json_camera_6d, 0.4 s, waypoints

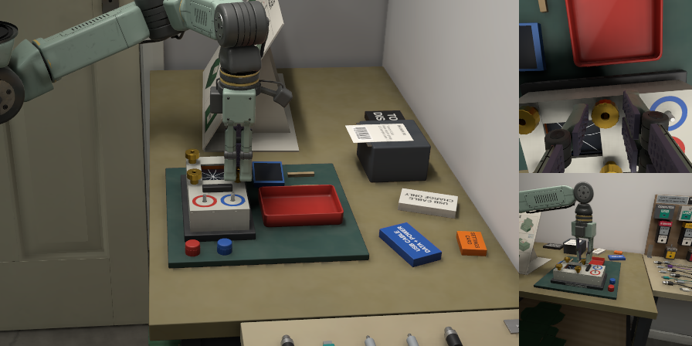R -36 -14 1457, -3 88 47, 2 47 -88, 31. Camera 767, 2 -88 -47
{"arm": {"position": [-0.036, -0.014, 1.457], "rotation": [0.999, 0.015, 0.028, 0.018, 0.467, -0.884], "gripper": 0.031}}

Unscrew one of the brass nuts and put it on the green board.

{"arm": {"position": [-0.036, -0.015, 1.457], "rotation": [0.552, 0.404, -0.729, -0.833, 0.239, -0.499], "gripper": 0.031}}
